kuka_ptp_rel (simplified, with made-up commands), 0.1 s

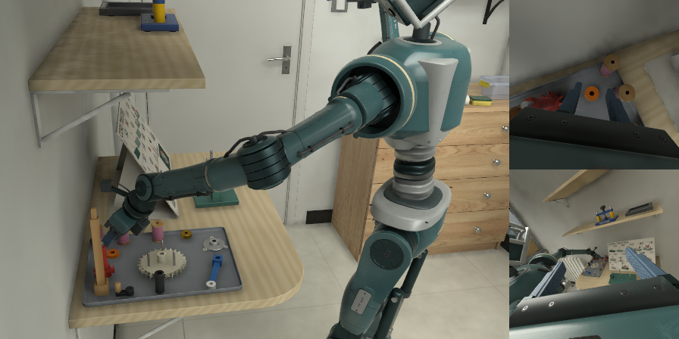R joints 47 48 21 110 -55 88 -7, 354 -270 572, 27 96 -7, 95 -28 -12, 110. L joints 44 74 -69 76 -111 30 23, 517 564 55, 58 12 -81, 20 -98 0, 45. Torso joints 499. Base. Camera -305 1224 729, 49 -76 -43, -83 -56 4

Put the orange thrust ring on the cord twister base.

L: PTP_REL {A1 -0.58, A2 -0.93, A3 -0.14, A4 -1.23, A5 -0.09, A6 -0.91, A7 -0.20}
